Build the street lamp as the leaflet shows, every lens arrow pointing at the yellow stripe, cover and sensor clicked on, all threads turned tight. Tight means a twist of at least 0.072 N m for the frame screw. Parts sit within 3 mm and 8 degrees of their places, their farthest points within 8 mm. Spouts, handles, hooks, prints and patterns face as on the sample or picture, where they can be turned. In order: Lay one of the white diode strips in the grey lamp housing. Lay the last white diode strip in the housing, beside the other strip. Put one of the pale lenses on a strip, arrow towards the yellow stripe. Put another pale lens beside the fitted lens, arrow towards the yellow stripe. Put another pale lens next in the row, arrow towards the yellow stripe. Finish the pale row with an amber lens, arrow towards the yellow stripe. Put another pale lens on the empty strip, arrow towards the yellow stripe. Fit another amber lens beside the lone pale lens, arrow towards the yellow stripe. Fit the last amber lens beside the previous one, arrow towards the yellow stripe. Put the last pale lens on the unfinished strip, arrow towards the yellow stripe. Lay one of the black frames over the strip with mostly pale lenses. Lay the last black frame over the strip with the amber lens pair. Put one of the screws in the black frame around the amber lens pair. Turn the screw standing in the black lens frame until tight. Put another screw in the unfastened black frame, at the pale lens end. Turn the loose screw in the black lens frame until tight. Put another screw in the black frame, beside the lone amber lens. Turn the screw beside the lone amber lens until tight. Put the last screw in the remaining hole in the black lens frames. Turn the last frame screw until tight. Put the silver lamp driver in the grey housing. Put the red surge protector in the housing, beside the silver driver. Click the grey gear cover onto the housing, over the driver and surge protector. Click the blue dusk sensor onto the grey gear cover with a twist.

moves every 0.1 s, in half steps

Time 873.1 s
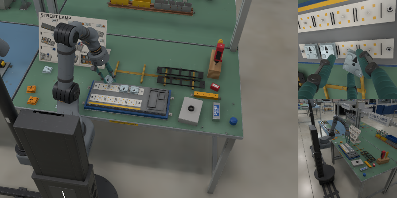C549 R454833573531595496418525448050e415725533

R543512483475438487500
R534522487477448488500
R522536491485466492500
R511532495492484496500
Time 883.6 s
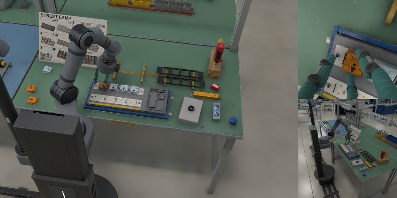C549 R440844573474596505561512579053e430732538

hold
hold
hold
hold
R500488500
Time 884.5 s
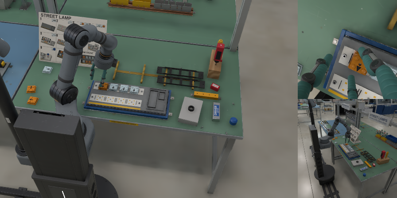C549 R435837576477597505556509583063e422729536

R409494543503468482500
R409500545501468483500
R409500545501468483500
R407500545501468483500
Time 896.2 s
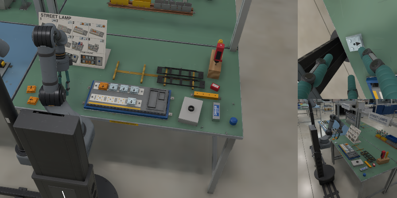C549 R385834547494593463474534590063e391726530

R408500508501466516500
R409500505501466516500
R412500506501466516500
R410500507501466516500
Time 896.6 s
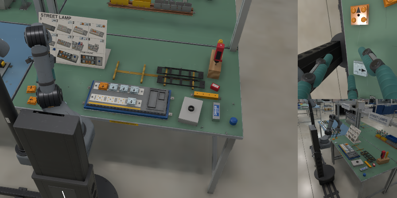C549 R365834549494592462447529580063e381728532

R412504506499468517500
R414512506499468517500
R428528505500474515500
R451546505502482512500
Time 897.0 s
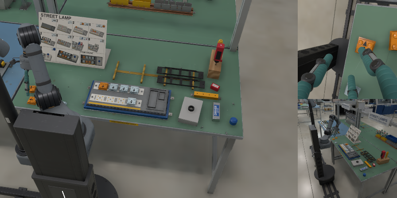C549 R347837550494591460427523564063e371733537

R474556504502492508500
R490554503501498504500
R499540503
R503518501
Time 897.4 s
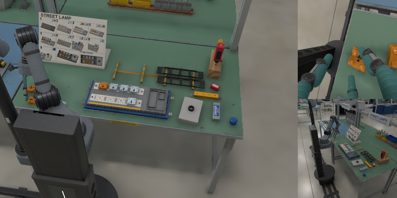C549 R343848550493591459424521561063e367738543

R503504501
hold
hold
R498512501502500499500
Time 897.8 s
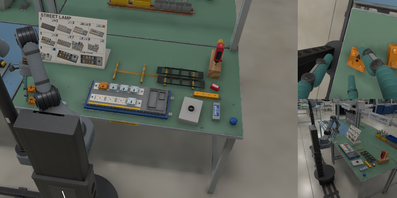C549 R343848550492591460424520561063e367738543

R497522499503500501500
R497526499
R500524500
R500516500
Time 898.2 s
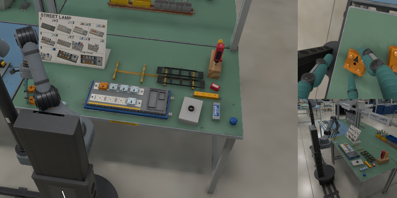C549 R343853550492592461424519562063e366740545

hold
hold
R500498500502500499483
hold
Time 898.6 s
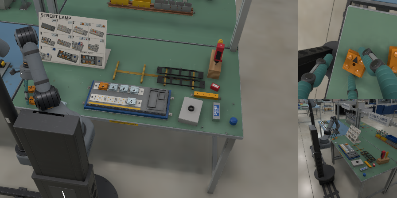C549 R343854550492592461424519562062e365740545

hold
hold
hold
hold
R500498500500500500493
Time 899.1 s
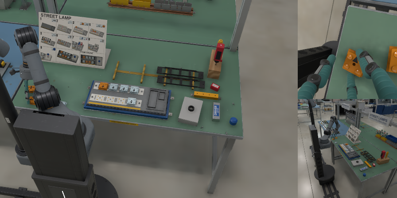C549 R343854550492592461424519562051e365740545

R500478500500500500504
R501456502
R504434501
R512424498500496500500
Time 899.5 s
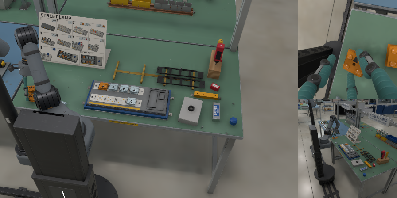C549 R343845550492592462424518562050e368736540

R537430497503486501500e529468460
R564446497504478501500e537470463
R585470497504470501500e542476472
R597490497504466501500e542482481
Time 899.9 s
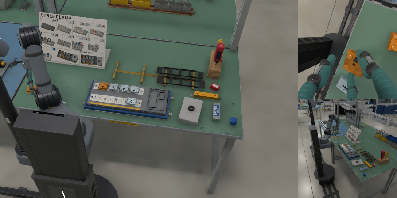C549 R355833550496594465415515550050e376729531

R602500498506464500500
R603502495506462500500
R603502495506462498500
R602502498506464498500
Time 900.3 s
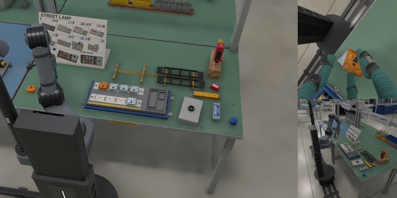C549 R377833549504595470404512527050e386725527

R602502498503464497500
R601500496503462497500
R602500498503462497500
R602500498503462497500
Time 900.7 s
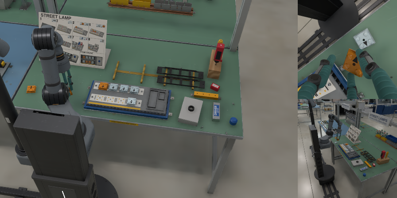C549 R399833549512596476401512500050e394723522

R601502496501462496500
R601500496500462494500
R602500498498464494500
R602500498498464494500
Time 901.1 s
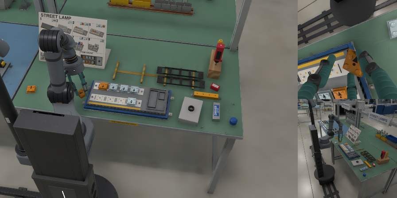C549 R420833548521596481405515473050e402722519

R602500498498462494500
R601500496498462494500
R599500496498464492500e522498495
R600500498498464492500e510500505
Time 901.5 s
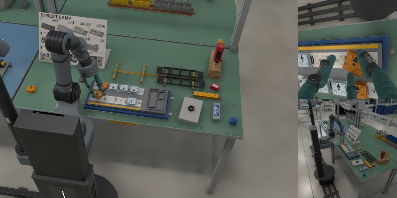C549 R443833547528595487416518448050e409722516

R599500496495464491500e509500510
R599500496495464489500e515502514
R594504498495466489500e520504519
R581512498495470491500e525506526
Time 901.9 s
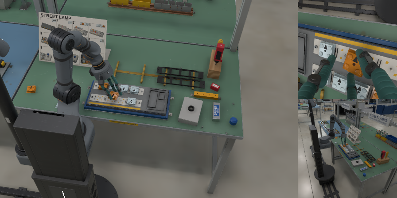C549 R464834547537593492434520428050e413722519

R556524499496478493500e524510530
R532532501496488495500e522512531
R511524501e511510522
hold
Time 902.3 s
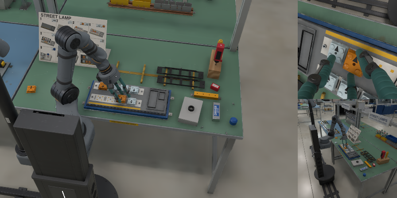C549 R472839547540591494442520421050e418725525

hold
hold
hold
R499502503503498501500
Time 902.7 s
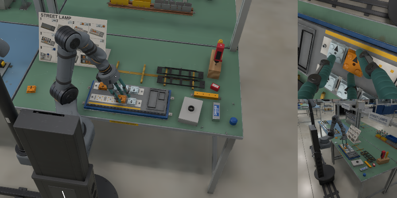C549 R472839547540591494442520421050e418725525

R494504502
R496504501
R498506501501500502500
Re497504503
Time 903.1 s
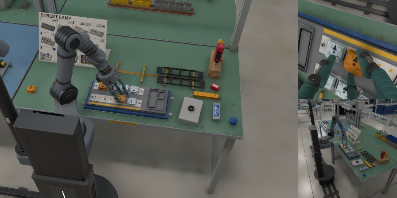C549 R471840547540592495443521421050e418725525

R499504498
R497506499
R500508500
R501508502
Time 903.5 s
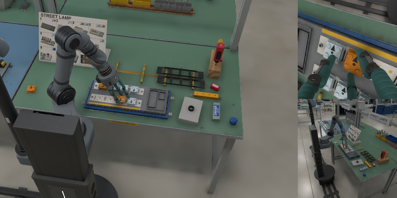C549 R471842547539592496443521421050e418725526

R500508500e497508505
R500506500e494508502
hold
hold
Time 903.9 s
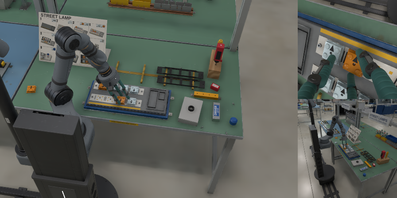C549 R471843547539592495443521421050e417727527

hold
R500500500500500500513
hold
hold
hold
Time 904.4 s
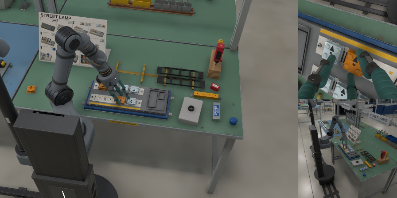C549 R471843547539592495443520421051e417727527

hold
hold
hold
hold
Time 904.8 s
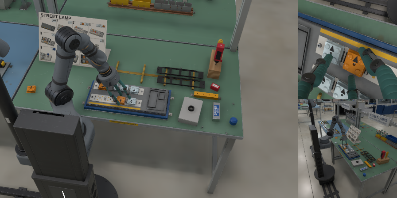C549 R471843547539592495443520421064e417727527

R500488500
R498466501
R474458504e456488474
R435470512501496502500e433494475
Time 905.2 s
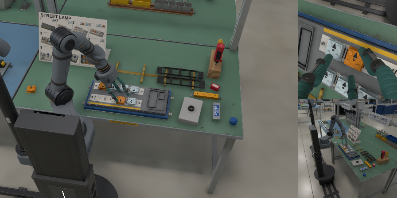C549 R468836548539592496443520421064e412725523

R405484519499494503500e428498478
R396494522499496503500
R396500524499496503500
R394500522499494504500
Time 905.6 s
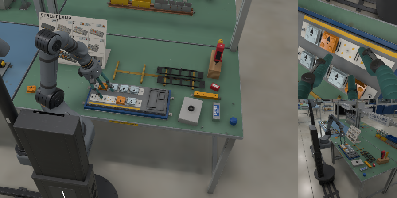C549 R445835552538593497446519418064e398724519

R392500523499494504500
R392502523499494504500
R392502523499496504500
R392502523501496504500
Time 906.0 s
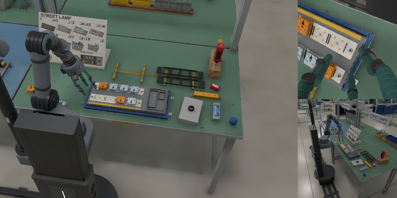C549 R421835557536593498449518416064e388724517

R393502525502494506500
R394502524500494506500
R393500525499494504500
R393502525499494504500
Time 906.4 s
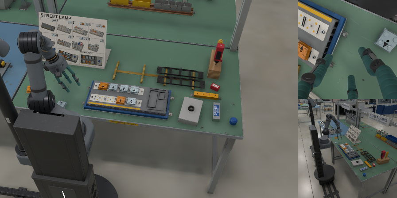C549 R397835562534594499452516414064e379726518

R393502525501494504500
R393500525502494506500
R393500525502494506500
R394502524499494504500e448522514
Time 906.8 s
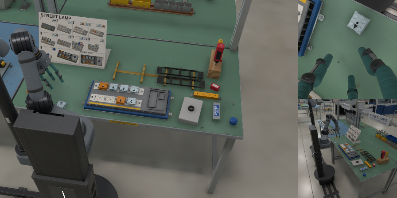C549 R374835567531595501455515412064e369729522

R393502525499494504500
R392500523501494504500
R396504524502494506500
R401512524
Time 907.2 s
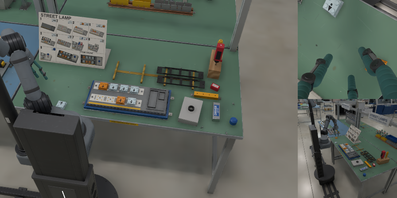C549 R350836572529596502459514410064e357735526

R417526522501496504500
R444544515
R471554509
R491554505
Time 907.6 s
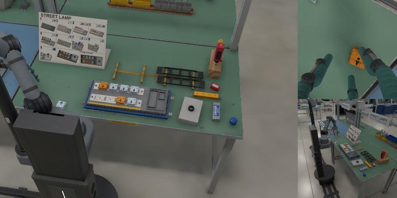C549 R339845574529596502460514409064e348743531

R499540503
hold
hold
hold
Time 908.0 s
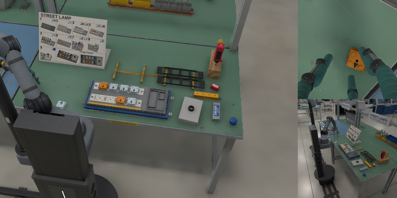C549 R339849574528596502460514409064e347745533

hold
R500502500
R500504500
R499512498501498502500
R497522499
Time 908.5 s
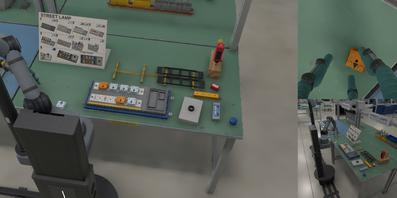C549 R339850574527596503460514409064e347745533

R499526498
R499524498500500500483
R500514500
hold
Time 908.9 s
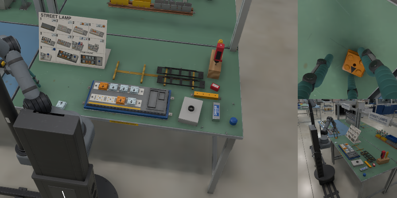C549 R339855574527596503461514409061e346747534

hold
hold
hold
R499496498500500500494
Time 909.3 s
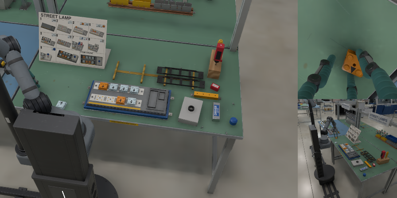C549 R339855574527596503461514409051e346747534

R500478500
R500456500
R502432499500504500500
R510422497501510502500
